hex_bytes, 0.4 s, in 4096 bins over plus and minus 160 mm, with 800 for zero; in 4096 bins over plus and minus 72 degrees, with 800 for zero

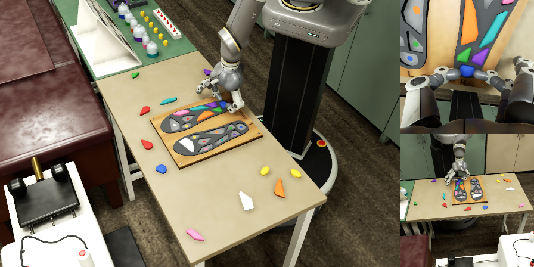R 78 964 1077, -7 100 4, -62 -7 78, 26, tips 0 -26 158, 30 105 171, 0 23 160, -30 105 171. Base. Camera 986, 0 72 69, 100 1 0

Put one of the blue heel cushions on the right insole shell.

8098077FD7FF7F57FFC718007C580C8008217E680085E8108008307E7800800800
